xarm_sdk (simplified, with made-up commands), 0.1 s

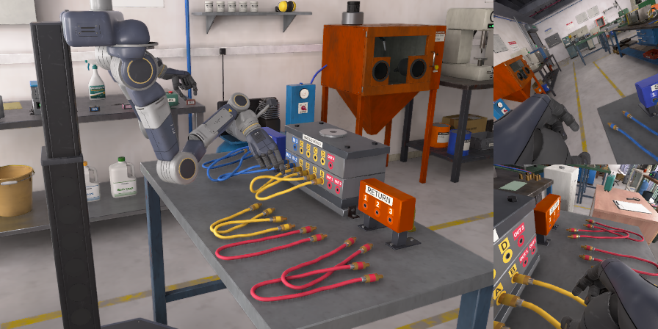R 511 -187 972, 45 -4 -89, -9 -100 0, 19, tips 15 23 124, 15 71 125, 6 43 74, -10 41 66, -21 39 60. L 395 452 1106, 37 -20 -91, -93 -17 -34, 19, tips 15 -23 124, 15 -71 125, 6 -43 74, -10 -40 66, -21 -39 60. Base. Camera -101 -1489 1445, 34 89 -31, 93 -36 0
right.set_servo_cartesian([511.5, -187.0, 971.6, -179.7, -26.6, -5.3])
right.set_gripper_position(170)
right.move_thumb(14.8, 23.1, 124.2)
right.move_index(15.2, 71.2, 125.5)
right.move_middle(6.1, 43.4, 74.3)
right.move_ring(-9.9, 40.7, 65.7)
right.move_little(-21.4, 38.8, 59.8)
left.set_servo_cartesian([394.8, 452.1, 1105.7, -159.5, -14.1, -85.0])
left.set_gripper_position(171)
left.move_thumb(14.7, -23.1, 124.0)
left.move_index(15.0, -71.5, 125.3)
left.move_middle(6.2, -43.3, 74.0)
left.move_ring(-9.7, -39.9, 66.0)
left.move_little(-21.0, -38.7, 59.9)
base.move(0.0, 0.0, 0.0)

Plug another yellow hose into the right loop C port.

right.set_servo_cartesian([471.2, -232.8, 966.9, -180.0, -27.3, -6.8])
right.set_gripper_position(167)
right.move_thumb(14.7, 23.3, 123.9)
right.move_index(15.1, 70.7, 125.5)
right.move_middle(6.0, 43.6, 74.6)
right.move_ring(-9.9, 40.8, 65.5)
right.move_little(-21.2, 38.7, 59.9)
left.set_servo_cartesian([394.8, 452.7, 1105.6, -159.5, -14.0, -84.9])
left.set_gripper_position(172)
left.move_thumb(14.8, -23.0, 124.1)
left.move_index(14.9, -71.5, 125.2)
left.move_middle(6.1, -43.5, 73.7)
left.move_ring(-9.8, -39.9, 65.9)
left.move_little(-20.7, -38.6, 59.9)
